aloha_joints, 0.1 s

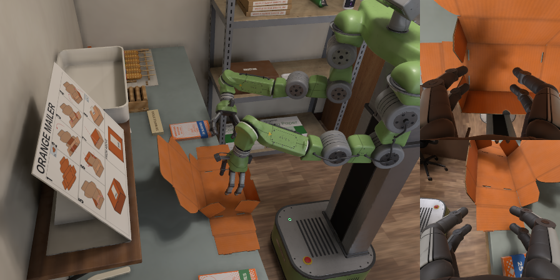R joints 26 -11 82 20 93 -123 17, 530 -208 851, 20 75 -63, 97 -6 25, 74, tips 19 -46 147, 18 43 146, -18 46 147, -18 -45 147. L joints -11 -4 81 33 40 -122 142, 585 109 888, 21 0 -98, -1 -100 -1, 80, tips 18 48 146, 18 -48 146, -18 -48 146, -18 48 147. Torso joints 645. Base. Camera 855 990 1889, -16 -74 -66, -98 19 3
[-0.195, -0.070, 1.417, 0.583, 0.692, -2.134, 2.480, 0.63, 0.018, 0.048, 0.146, 0.018, -0.048, 0.146, -0.018, -0.048, 0.146, -0.018, 0.048, 0.147, 0.462, -0.194, 1.431, 0.341, 1.623, -2.142, 0.297, 0.58, 0.019, -0.046, 0.147, 0.018, 0.043, 0.146, -0.018, 0.046, 0.147, -0.018, -0.045, 0.147, 0.645, 0.000, 0.000, 0.000]

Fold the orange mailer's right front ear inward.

[-0.249, -0.057, 1.372, 0.580, 0.654, -2.078, 2.501, 0.71, 0.018, 0.055, 0.146, 0.018, -0.055, 0.146, -0.018, -0.055, 0.146, -0.018, 0.055, 0.147, 0.497, -0.347, 1.507, 0.356, 1.739, -2.234, 0.471, 0.51, 0.019, -0.038, 0.147, 0.018, 0.040, 0.146, -0.018, 0.041, 0.147, -0.018, -0.040, 0.147, 0.641, 0.000, 0.000, 0.000]
